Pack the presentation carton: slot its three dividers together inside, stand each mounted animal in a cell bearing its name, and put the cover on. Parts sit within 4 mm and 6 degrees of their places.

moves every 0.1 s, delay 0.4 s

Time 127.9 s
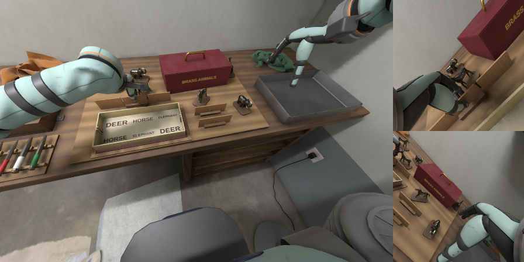C556 R556546328500600500476500597081t513490603i518589604m503590605e622520266 L448587342499600507523507403008t513471605i518451606m504450606e394554271

Lt500492497i499506498m500501498
Lt501491496i499507498
L499494498t501491497m500502499
L499485498
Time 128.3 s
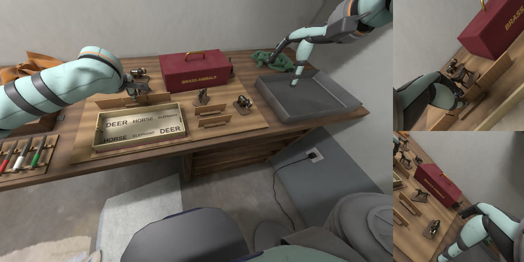C556 R556546328500600500476500597081t513490603i518589604m503590605e622520266 L448587342499600507523507403000t513468605i518456606m503456606e394554271

L501476495
L505470487
L510470476
L515477463
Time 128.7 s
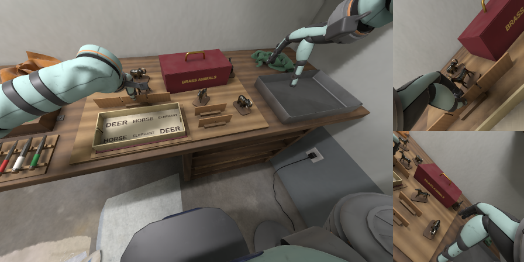C556 R556546328500600500476500597081t513490603i518589604m503590605e622520266 L448585342499600507523507403000t513467604i518456606m503455605e394554271

L519484454
L520487452
L516493461
L510504476
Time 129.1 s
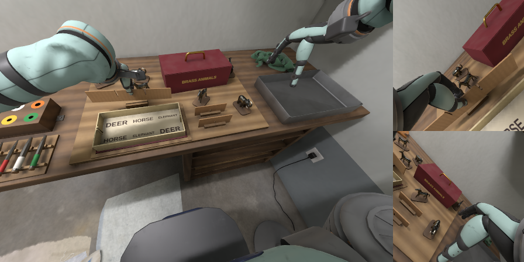C556 R556546328500600500476500597081t513490603i518589604m503590605e622520266 L451574334499600508523508403000t513468604i518457606m503455605e393546271

L505510488498500500500
L501509495
L499506498
L499505498
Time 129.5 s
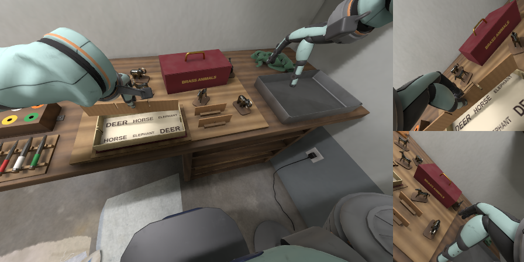C556 R556546328500600500476500597081t513490603i518589604m503590605e622520266 L458570317498600508523508403000t513468604i518457606m503455605e392536270

L500504498
hold
hold
hold
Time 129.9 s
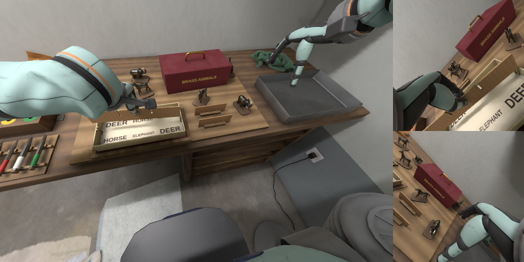C556 R556546328500600500476500597081t513490603i518589604m503590605e622520266 L459574315498600507523507403000t513468604i518457606m503455605e393537270

L499499499501498499500
L500500499503496498500
L500501499504495498500
L500502499503496498500
L500503499e500509501
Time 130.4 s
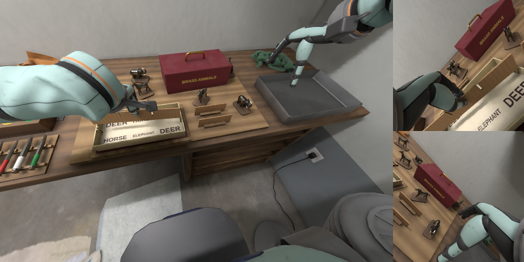C556 R556546328500600500476500597081t513490603i518589604m503590605e622520266 L459575315498600506523507403000t513468604i518457606m503455605e393538271

L500504499
L499504499
L499503499
L500503499
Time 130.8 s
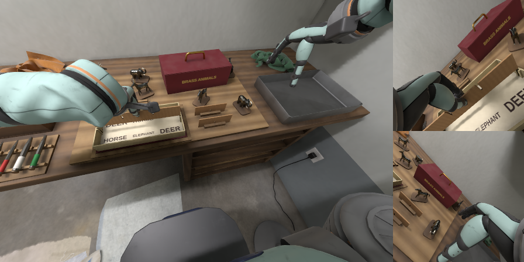C556 R556546328500600500476500597081t513490603i518589604m503590605e622520266 L460576315501599511530510405000t513468604i518457606m503455605e393539271

L500504498
L500504498
L500504499
L500504499
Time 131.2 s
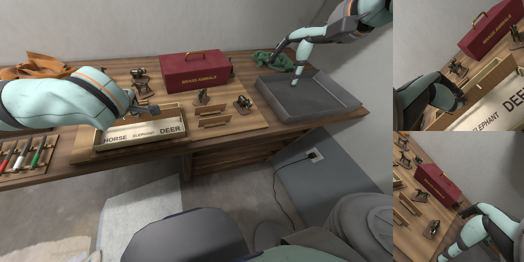C556 R556546328500600500476500597081t513490603i518589604m503590605e622520266 L460579315501599511530510405000t513468604i518457606m503455605e393541271

L500504499
L499504498
L499505498
L500498500
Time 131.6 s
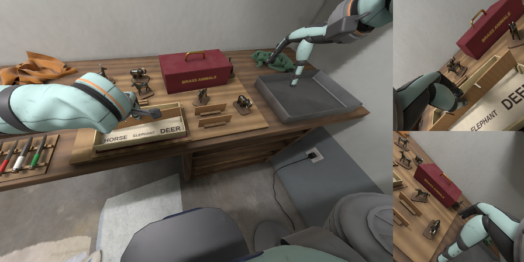C556 R556546328500600500476500597081t513490603i518589604m503590605e622520266 L460581315501599511530510405000t513468604i518457606m503455605e393543271

L500497500
hold
hold
hold
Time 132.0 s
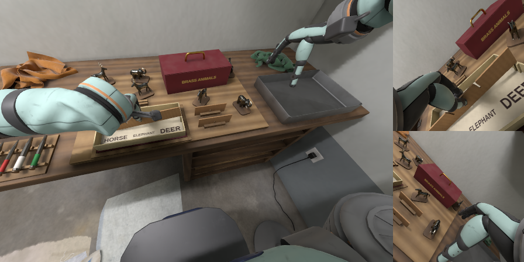C556 R556546328500600500476500597081t513490603i518589604m503590605e622520266 L459582316501599511530511405000t513467604i518457606m503455605e393544271

hold
L499498499
L499496499
L499495498500500501500
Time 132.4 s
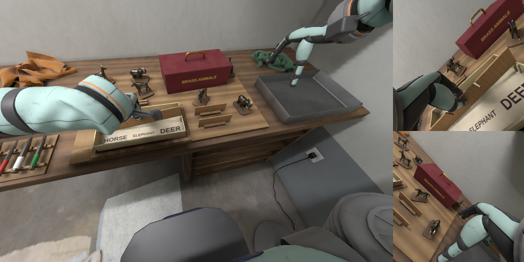C556 R556546328500600500477500597081t513490603i518589604m503590605e622520266 L460582315501599511530510405000t513467604i518457606m503455605e393543271

L499494498500500503500
L500493498499500504500
L499494498499500504500
L499495499499500503500
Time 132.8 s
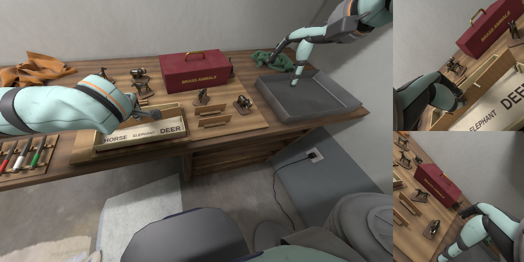C556 R556546328500600500476500597081t513490603i518589604m503590605e622520266 L460581316501599511530510405000t513467604i518457606m503455605e393543271

L499496499499500502500
hold
hold
hold
